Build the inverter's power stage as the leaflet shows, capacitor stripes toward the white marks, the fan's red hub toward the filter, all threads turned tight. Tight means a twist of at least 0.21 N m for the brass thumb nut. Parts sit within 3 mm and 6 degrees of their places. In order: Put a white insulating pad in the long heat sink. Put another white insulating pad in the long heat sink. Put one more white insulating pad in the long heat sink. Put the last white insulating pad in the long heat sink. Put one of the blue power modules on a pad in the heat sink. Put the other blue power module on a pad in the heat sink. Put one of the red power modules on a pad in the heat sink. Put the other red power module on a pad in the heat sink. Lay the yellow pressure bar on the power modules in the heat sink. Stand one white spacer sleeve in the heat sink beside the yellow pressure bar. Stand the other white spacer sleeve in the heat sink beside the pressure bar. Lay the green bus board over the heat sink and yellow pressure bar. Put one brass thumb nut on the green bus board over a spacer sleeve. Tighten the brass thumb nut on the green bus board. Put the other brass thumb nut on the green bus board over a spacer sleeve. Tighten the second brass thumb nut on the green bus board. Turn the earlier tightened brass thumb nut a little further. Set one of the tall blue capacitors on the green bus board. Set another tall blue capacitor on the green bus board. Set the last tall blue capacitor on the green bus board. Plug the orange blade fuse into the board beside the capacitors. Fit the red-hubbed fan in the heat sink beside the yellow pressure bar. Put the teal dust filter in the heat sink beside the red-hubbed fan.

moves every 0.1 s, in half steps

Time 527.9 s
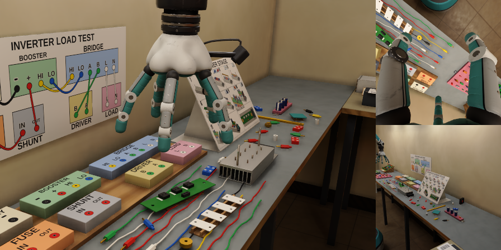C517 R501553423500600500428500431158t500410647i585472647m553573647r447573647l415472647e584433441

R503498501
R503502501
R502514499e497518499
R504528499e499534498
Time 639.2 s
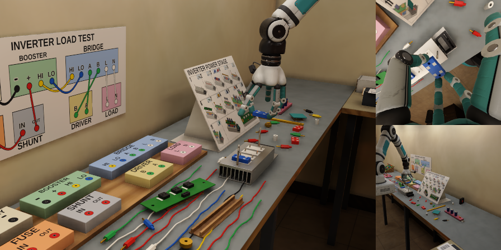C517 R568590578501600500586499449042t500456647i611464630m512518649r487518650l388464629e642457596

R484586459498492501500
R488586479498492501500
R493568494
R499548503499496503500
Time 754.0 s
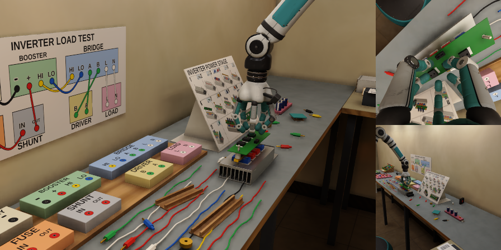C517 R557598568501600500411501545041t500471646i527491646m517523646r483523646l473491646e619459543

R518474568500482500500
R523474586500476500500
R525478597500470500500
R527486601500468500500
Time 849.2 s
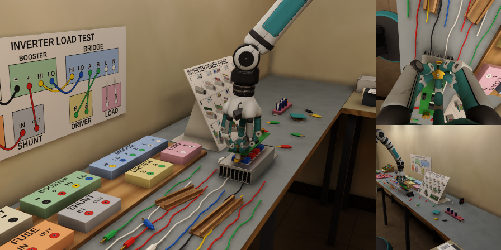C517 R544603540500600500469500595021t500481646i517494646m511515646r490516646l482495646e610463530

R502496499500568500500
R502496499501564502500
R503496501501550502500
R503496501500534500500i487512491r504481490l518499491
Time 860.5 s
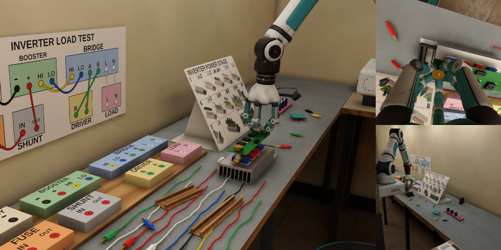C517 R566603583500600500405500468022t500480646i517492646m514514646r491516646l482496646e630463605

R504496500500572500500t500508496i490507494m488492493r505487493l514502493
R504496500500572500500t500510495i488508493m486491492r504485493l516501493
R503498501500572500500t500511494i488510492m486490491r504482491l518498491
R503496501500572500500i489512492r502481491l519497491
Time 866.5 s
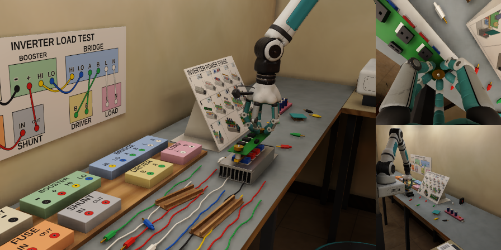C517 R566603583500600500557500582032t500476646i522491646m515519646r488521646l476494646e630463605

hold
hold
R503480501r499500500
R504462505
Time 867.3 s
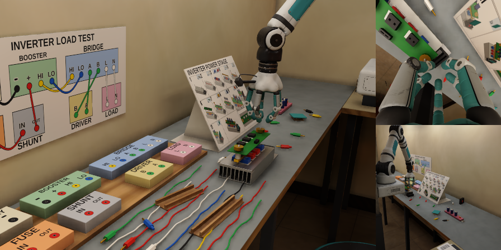C517 R569596595500600500557500582034t500475646i523492647m515520647r485520646l477493646e635457611

R538498601500498500500
R538504603
R540508602500498500500
R540510602500496500500
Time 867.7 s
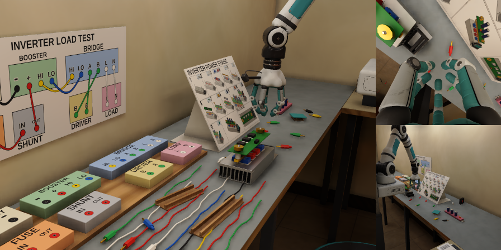C517 R576597614500600499556501583034t500475646i523492647m515520647r485520646l477493646e639453621

R540512602502496499500
R540512602
R540512602502498499500
R538512603500496500500
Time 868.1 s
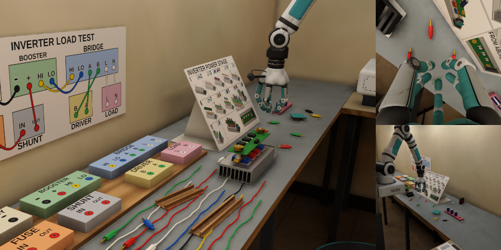C517 R585600639500600499553501585034t500475646i523492647m515520647r485520646l477493646e640452631

R538512601501496502500
R536512602503496501500
R536510604502496499500
R536508604
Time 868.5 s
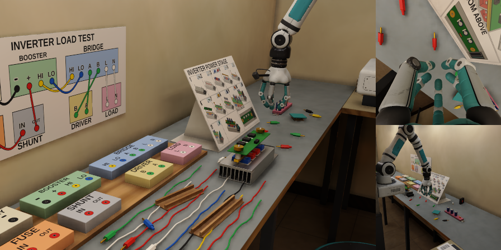C517 R592603662500600499551501586034t500475646i523492647m515520647r485520646l477493646e642453642

R536508604502498499500
R535508605502496499500
R535508605502496499500
R535508605502496499500
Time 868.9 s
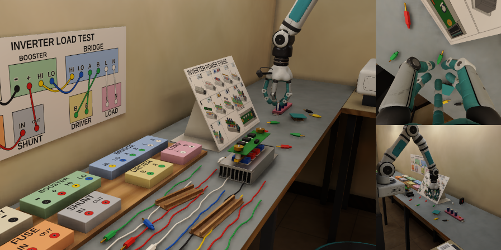C517 R600605685500600499549501587034t500475646i523492647m515520647r485520646l477493646e644455653

R534510603
R532510603500498500500
R532510603501496502500
R532512603
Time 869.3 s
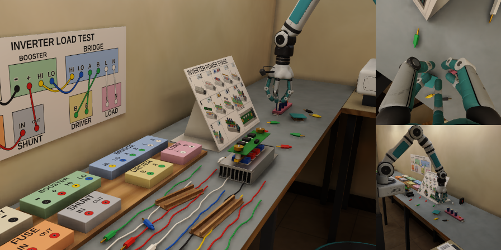C517 R606607707499600499546501589034t500475646i523492647m515520647r485520646l477493646e646460666

R532514597502498499500
R528516588
R522516567
R516512545
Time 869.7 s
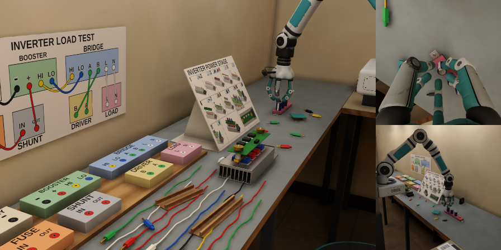C517 R611611724500600499546501589034t500475646i523492647m515520647r485520646l477493646e648466676

R509506522
R503500507
hold
hold
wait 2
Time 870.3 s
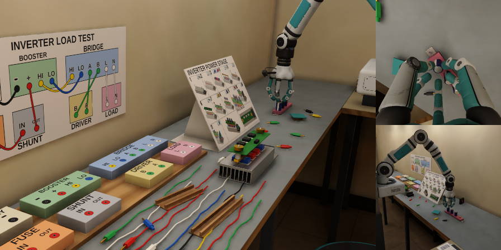C517 R612612727500600500546500589034t500475646i523492647m515520647r485520646l477493646e649467678

R501498497
R499498496
hold
hold
hold
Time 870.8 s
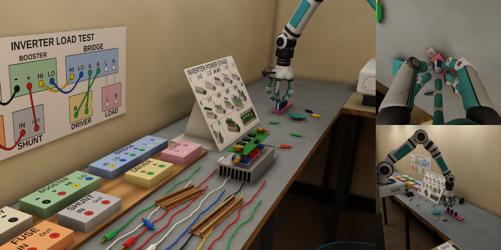C517 R611612726500600500546500589034t500475646i523492647m515520647r485520646l477493646e648467678

R502510499500498500500
R502522499
R502524499
R502518499
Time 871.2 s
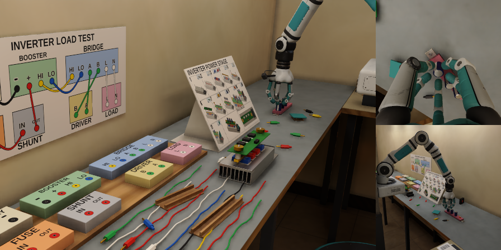C517 R611615726500600500545500589034t500475646i523492647m515520647r485520646l477493646e647470679

hold
R502502499
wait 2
Rt500501500i499501500m499498500r501499500l501500500
Rt500505500i495502500m497496500r503496500l504501500
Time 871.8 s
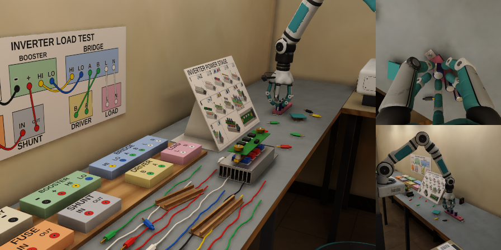C517 R611617726500600500545500589033t500475646i523492647m515520647r486520646l477493646e647471680

Rt500508500i492503500m495493500r505493500l507502500
Rt500510500i490503500m496496500r506492500l510503500
Rt500504500i495502500m496495500r503496500l505501500
Rt500502498i496502497m497495497r503496497l503501498
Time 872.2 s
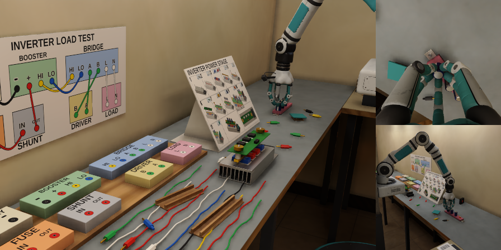C517 R611617726500600500545500589021t500482647i517494648m511516648r489516648l482494648e647471680

Rt500507495i488504492m492488492r508489492l511504493
Rt500513492i481506487m488483487r512483487l518506488
Rt500514492i479507487m487483487r513482487l520507487
Ri480507487r512483487
hold
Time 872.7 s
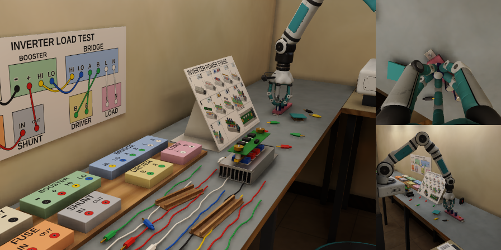C517 R611617726500600500545500589018t500483646i516494646m510514646r490514646l483494646e647471680

hold
R498480494r512483488
R495464487
R485458463
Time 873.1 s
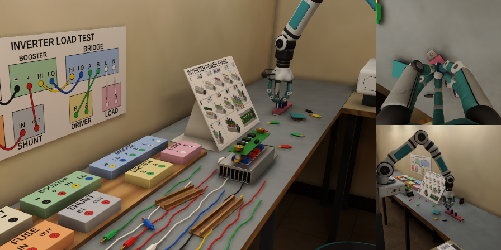C517 R611613725500600500545500589018t500483646i516494646m510514646r490514646l483494646e647468678

R476462439
R468466418
R465472406
R465478400
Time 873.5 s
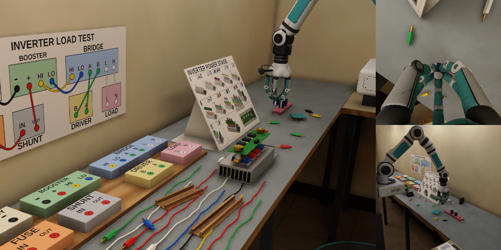C517 R603606706500600500545500589018t500483646i516494646m510514646r490514646l483494646e646461667

R466480397
R467482399
R469484398
R469486398i481508488m488483488r511483488
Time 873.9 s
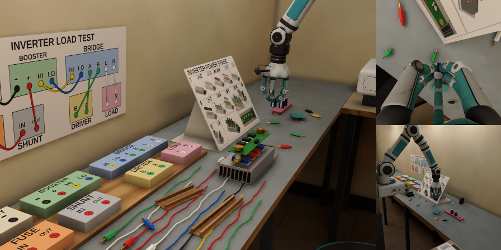C517 R596602684500600500545500589018t500483646i516494646m510514646r490514646l483494646e644456655

R467486399
R467486399
R469484398
R467484399
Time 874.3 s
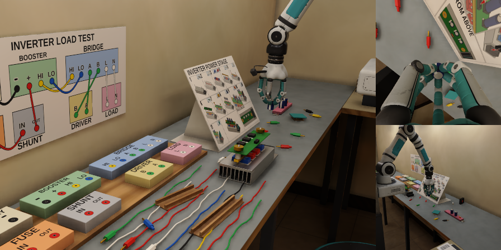C517 R589600664500600500545500589018t500483646i516494646m510514646r490514646l483494646e643453643

R467486399
R467486399
R467484399
R466484402
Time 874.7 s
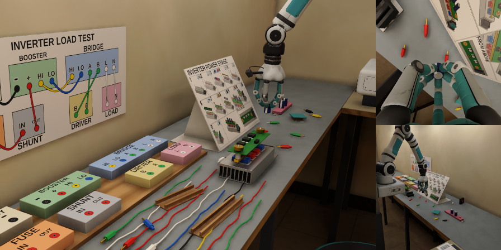C517 R581597639500600500545500589018t500483646i516494646m510514646r490514646l483494646e641452632

R466484402
R466484402
R465482400
R465482400
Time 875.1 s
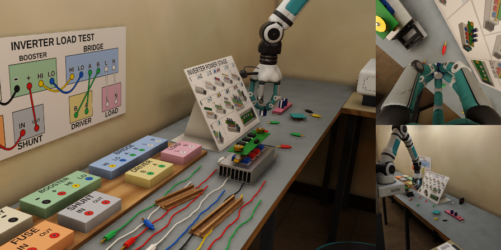C517 R574594620500600500545500589018t500483646i516494646m510514646r490514646l483494646e639453623

R466482402
R466482402
R465484400498502501500m489482488l519508488
R465486400
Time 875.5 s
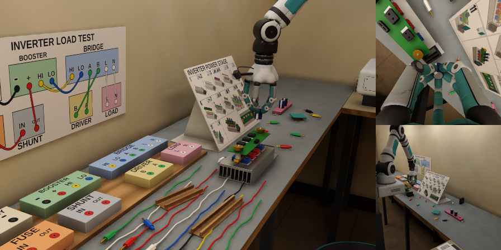C517 R566590598500600500546500589018t500483646i516494646m510514646r490514646l483494646e636455614

R466490402
R470498407
R473506416
R485516439
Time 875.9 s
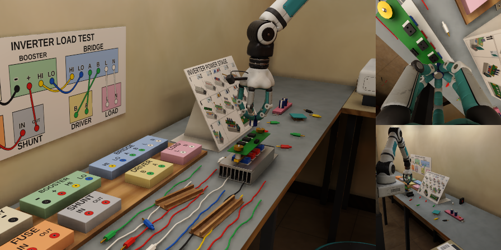C517 R559590578500600500546500589018t500483646i516494646m510514646r490514646l483494646e632461604

R493522466
R499514487
hold
R503498501
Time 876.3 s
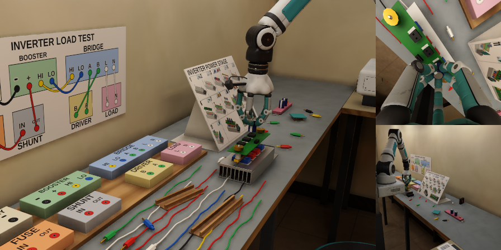C517 R558594573500600500546500589018t500483646i516494646m510514646r490514646l483494646e630464602

hold
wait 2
R503498503
hold
R505496502
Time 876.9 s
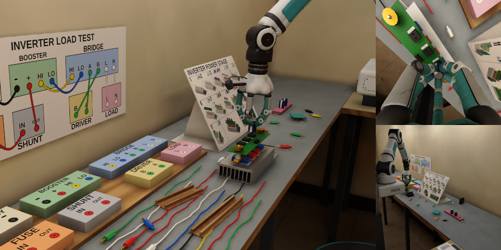C517 R558594573500600499546500589018t500483646i516494646m510514646r490514646l483494646e630464602

hold
R503498501
hold
Rt500520488i473511480m483476480r516475480l527511480
R503498503501502502500t500523485i469512475m481472475r518472475l531512475
R503500503t500523484m481472474r518471474l532512474
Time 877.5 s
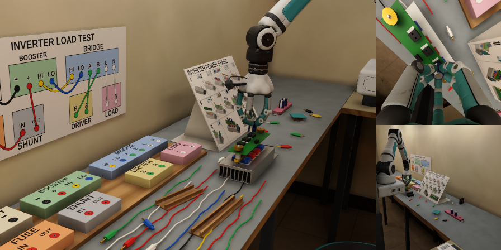C517 R558594573500600500546500589018t500483646i516494646m510514646r490514646l483495646e630464602

R503502501t500523484i469512475
R503504501
R503504501
R503504501
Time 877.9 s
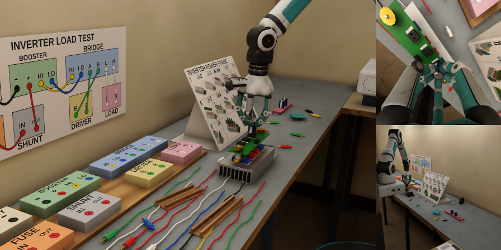C517 R558595573499600500547501588018t500484645i516495646m510514646r490514646l484495645e629464602

R503506501
R503508501
R503510501
R503512501
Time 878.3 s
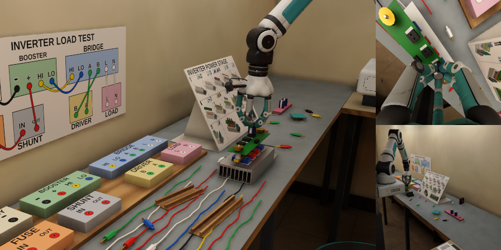C517 R558595573499600500547501588018t500484645i516495646m510514646r490514646l484495645e629465602

R503514501
R503518503
R503518503
R503516501
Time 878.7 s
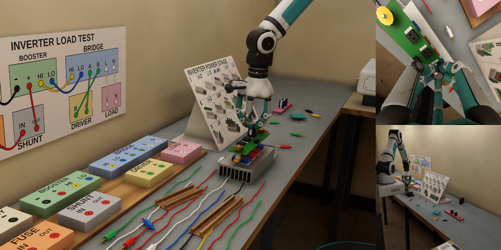C517 R558597573499600500547501588017t500484645i516495646m510514646r490514646l484495645e628465601

R503514503i468511475m480472474r520472475l531510476
R503512503
R503506503
R503502503
R503500503
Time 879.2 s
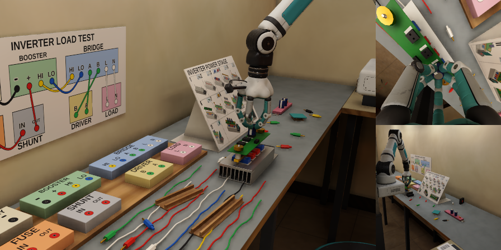C517 R558596573499600500547500588017t500484645i516494646m510514646r490514646l484494645e629465601

R503498503
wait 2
Rt500512493i482506489m489484489r511485489l517506489
Rt500501500i499500500m500499500r500499500l501500500
Rt500499500i501500500m500501500r500501500l499500500
hold
R503500501t500500499m500500499r500500499
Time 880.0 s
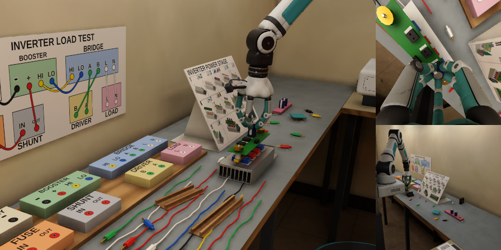C517 R558596573499600500547501588022t500481646i518493647m511515647r489515646l482493646e629465602

Rt500500499i500500499m500501499r500501499l500500499
Rt500497499i503500499m502503499r498503499l498500499
Rm502503500r498503500l497500500
Ri503500500m501502500r499502500l497500500
Rt500500501m501502501r499501501l499500501
